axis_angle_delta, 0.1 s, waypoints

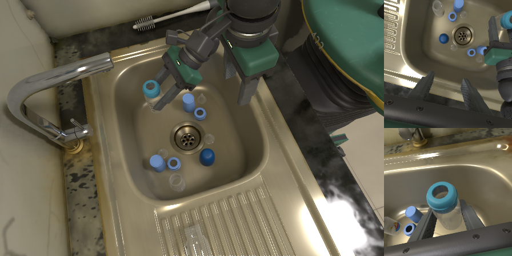R 665 -4 160, 75 15 -65, 20 -98 0, 47. L 494 118 324, -7 0 -100, 7 -100 0, 57. Camera 642 338 711, -9 -38 -92, -96 28 -3

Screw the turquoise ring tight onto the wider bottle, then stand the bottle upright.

right position: 1.0 0.1 -2.4; rotation: -0.07 0.05 1.00 2.6; gripper: 4.0
left position: 0.0 0.0 0.0; rotation: 0.68 0.53 -0.51 0.3
